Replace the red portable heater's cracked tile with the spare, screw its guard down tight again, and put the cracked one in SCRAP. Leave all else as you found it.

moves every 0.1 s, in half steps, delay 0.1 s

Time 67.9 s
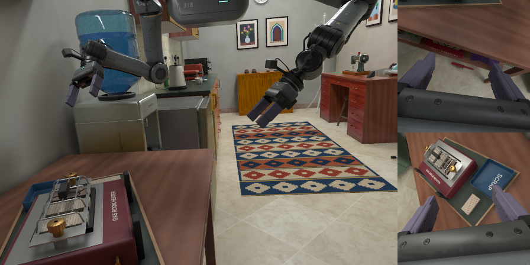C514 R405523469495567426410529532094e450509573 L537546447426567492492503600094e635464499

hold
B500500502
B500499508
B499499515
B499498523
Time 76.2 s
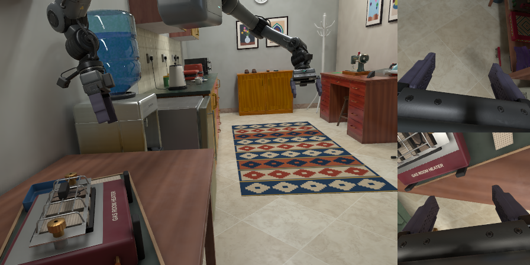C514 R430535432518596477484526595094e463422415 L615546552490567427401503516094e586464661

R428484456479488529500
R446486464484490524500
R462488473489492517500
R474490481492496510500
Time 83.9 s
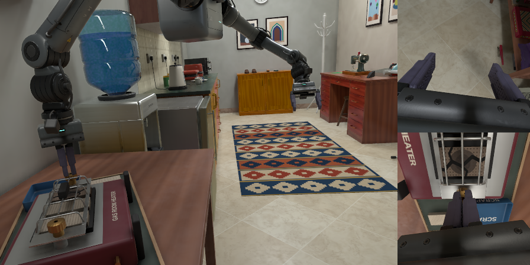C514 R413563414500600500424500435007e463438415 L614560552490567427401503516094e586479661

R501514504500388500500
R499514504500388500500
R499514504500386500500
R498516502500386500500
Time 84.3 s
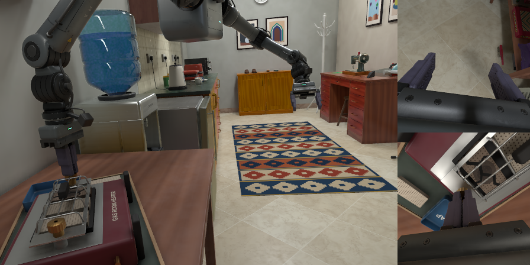C514 R413563414500600500487500401007e463438414 L615560552490567427401503516094e586479661

R498516502500388500500
R498516502500388500500
R498516502500388500500
R500516502500394500500
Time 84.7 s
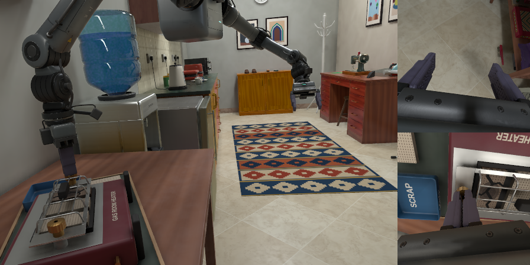C514 R413563414500600500566500425007e464438414 L615560552490567427401503516094e586479661

R500516502500434500500
R498516502500476500500
hold
hold
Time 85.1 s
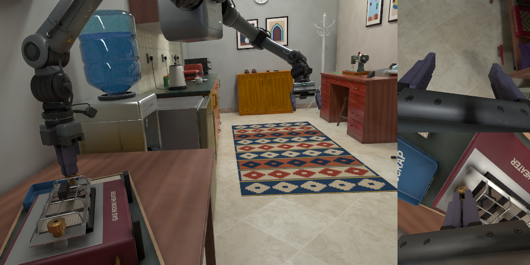C514 R413563414500600500590500457007e464439414 L615560552490567427401503516094e586479661

R500506502
R500498502500508500500
R500496502500548500500
R500496500500590500500
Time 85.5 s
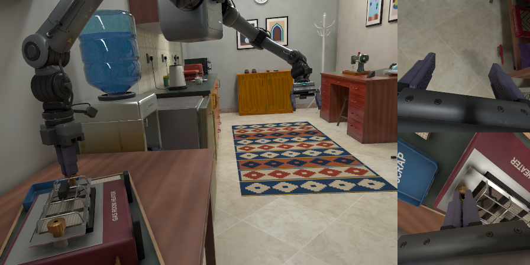C514 R413563415500600500587500450007e464439414 L614560552490567427401503516094e586479661

R500498498500606500500
R500500500500610500500
R500500500500612500500
R498500500500612500500
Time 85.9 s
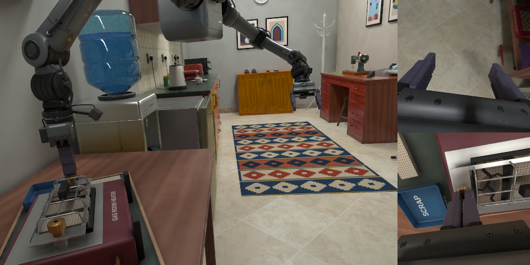C514 R413563415500600500524500403007e464438414 L615560552490567427401503516094e586479661

R500500500500610500500
R500500500500612502500
R500500500500612500500
R500500500500610500500
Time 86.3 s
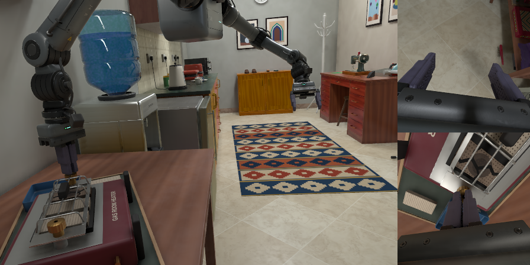C514 R413562415500600500435500424007e463437414 L615560552490567427401503516094e586479661

R498500500500612500500
R502502498500612500500
R500502500500610500500
R500500500500612500500
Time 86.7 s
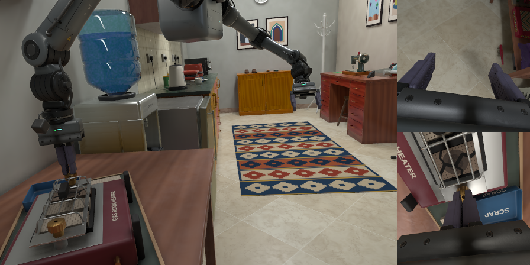C514 R413563415500600500401500488007e463437415 L615560552490567427401503516094e586479661

R500500500500612500500
R500500500500610500500
R500500500500610502500
R500500500500612502500
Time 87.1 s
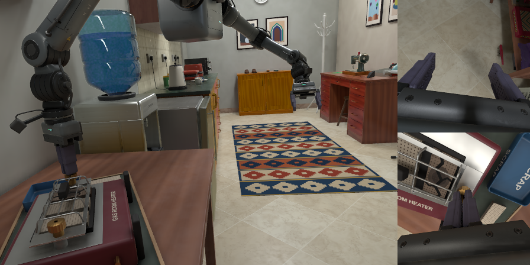C514 R413562415500600500433500574007e463436415 L615560552490567427401503516094e586479661

R500500500500612500500
R500500500500612500500
R500500500500610500500
R500500500500610500500
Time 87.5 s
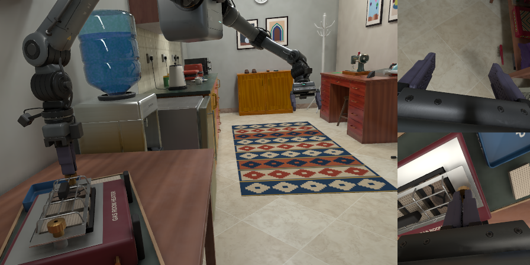C514 R413562415500600500501500600007e462436415 L614560552490567427401503516094e586479661

R500502500500612500500
R500500500500612500500
R502500500500612500500
R500500500500610500500
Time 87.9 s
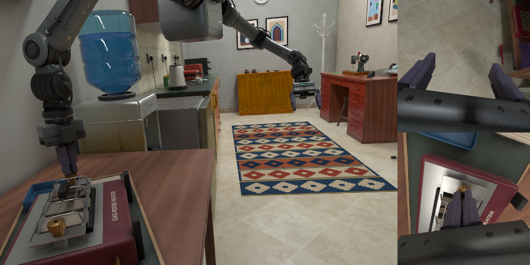C514 R413562415500600500582500557007e462435415 L615560552490567427401503516094e586479661

R500500500500610500500
R498502500500604500500
R500508500500564500500
R500514502500514500500
